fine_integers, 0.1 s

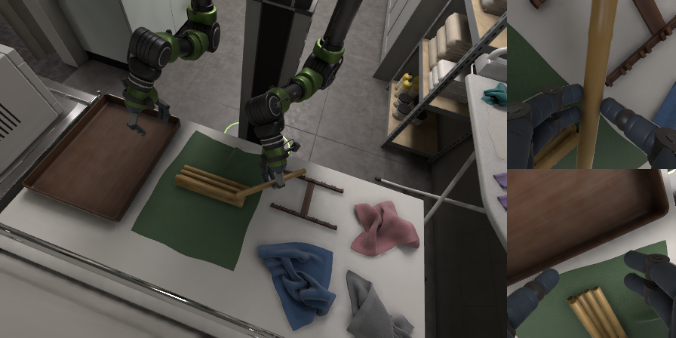R 482 -227 999, 0 0 -100, -94 35 0, 60, tips 0 -39 145, 12 38 147, -12 38 147. L 505 181 946, 14 15 -98, 71 68 21, 15, tips 0 16 145, 12 -15 146, -12 -16 146. Base. Camera 864 177 1628, -48 -8 -87, -32 94 9
48158,-22716,99890,17961,-25741,-28,5960,0,-3894,14541,1151,3776,14655,-1151,3776,14655,50485,18136,94637,11961,28105,3028,1487,0,1635,14454,1152,-1536,14649,-1151,-1588,14608,0,0,0

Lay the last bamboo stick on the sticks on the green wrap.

48155,-22693,99895,17963,-25743,-30,5980,0,-3922,14487,1152,3787,14647,-1151,3787,14647,51106,13347,94413,14383,26955,2583,0,0,678,14082,1151,-704,14345,-1152,-852,14349,-3,10,-3
